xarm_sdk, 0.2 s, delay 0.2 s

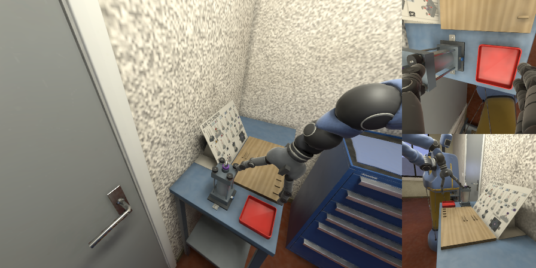R 528 -135 174, 14 33 -93, -34 -87 -36, 152, tips 0 -87 179, 15 91 178, -15 91 178. Base. Camera 140 10 619, 82 17 -55, 20 -98 -1
arm.set_servo_cartesian([528.0, -134.7, 173.8, -158.7, -0.5, -21.5])
arm.set_gripper_position(850)
arm.move_thumb(0.0, -86.9, 179.0)
arm.move_index(15.2, 90.9, 177.9)
arm.move_middle(-15.2, 90.6, 178.0)
base.move(0.0, 0.0, 0.0)

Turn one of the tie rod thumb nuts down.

arm.set_servo_cartesian([545.6, -114.2, 171.2, -159.7, -0.4, -21.1])
arm.move_thumb(0.0, -92.8, 176.1)
arm.move_index(15.2, 91.0, 177.6)
arm.move_middle(-15.2, 90.8, 177.6)
base.move(0.0, 0.1, 0.0)
